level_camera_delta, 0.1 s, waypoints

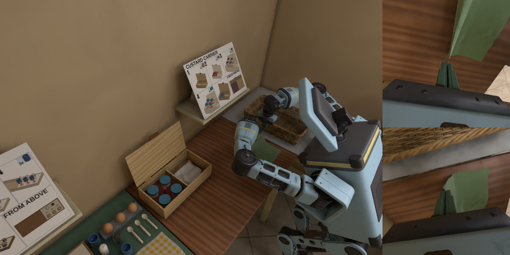R 473 1022 1192, -3 100 3, 74 4 -67, 2. L 315 1021 1018, -3 100 2, 74 4 -67, 2. Base. Camera 1141, 0 65 76, 100 0 0

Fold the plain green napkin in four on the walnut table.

R495507504499500500498 L494507504500500500498 B500501500
